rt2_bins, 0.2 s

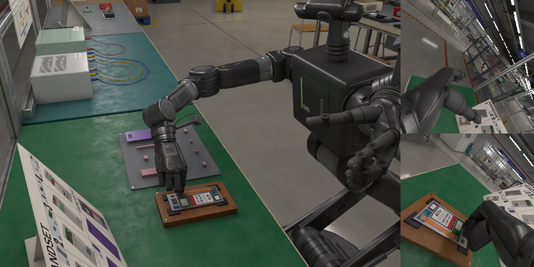R 570 128 48, 0 20 -98, -1 98 20, 0, tips 21 44 80, 18 45 124, 6 44 75, -10 40 66, -22 39 60. L 417 495 381, 99 -6 -15, -4 -99 11, 96, tips 15 12 123, 21 -106 124, 4 -106 125, -13 -107 122, -28 -104 102. Base. Camera 752 903 665, -26 -84 -48, -96 30 0

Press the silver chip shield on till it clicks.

0 128 128 128 128 128 128 255 128 128 128 128 128 128 128 128 128 128 128 128 128 128 128 128 128 128 128 128 128 0 128 128 128 128 128 128 128 128 128 128 128 128 128 128 128 128 128 128
